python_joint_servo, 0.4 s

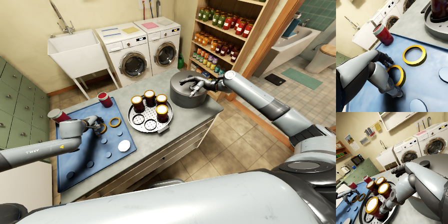R joints 20 62 -23 98 122 -42 11, 587 -186 202, -16 89 -42, 98 18 0, 96, tips 17 -13 122, 29 106 123, 6 107 125, -13 40 67. L joints 45 88 -92 113 11 -34 100, 510 356 27, -1 0 -100, -99 -15 1, 84, tips 17 4 124, 28 -97 125, 6 -97 125, -13 -40 67. Torso joints 738. Camera 123 -11 643, 58 -9 -81, -15 -99 0
right.servo_j([0.357, 1.090, -0.399, 1.715, 2.133, -0.733, 0.200])
right.gripper.move(0.096)
right.move_thumb(0.017, -0.013, 0.122)
right.move_index(0.029, 0.106, 0.123)
right.move_middle(0.006, 0.107, 0.125)
right.move_ring(-0.013, 0.040, 0.067)
left.servo_j([0.782, 1.532, -1.605, 1.967, 0.191, -0.585, 1.738])
left.gripper.move(0.084)
left.move_thumb(0.017, 0.004, 0.124)
left.move_index(0.028, -0.097, 0.125)
left.move_middle(0.006, -0.097, 0.125)
left.move_ring(-0.013, -0.040, 0.067)
torso.move(0.738)

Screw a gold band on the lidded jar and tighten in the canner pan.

right.move_index(0.029, 0.106, 0.124)
right.move_middle(0.006, 0.107, 0.124)
left.servo_j([0.770, 1.520, -1.601, 1.954, 0.176, -0.584, 1.749])
left.gripper.move(0.083)
left.move_thumb(0.017, 0.003, 0.124)
left.move_index(0.028, -0.096, 0.125)
left.move_middle(0.006, -0.096, 0.125)
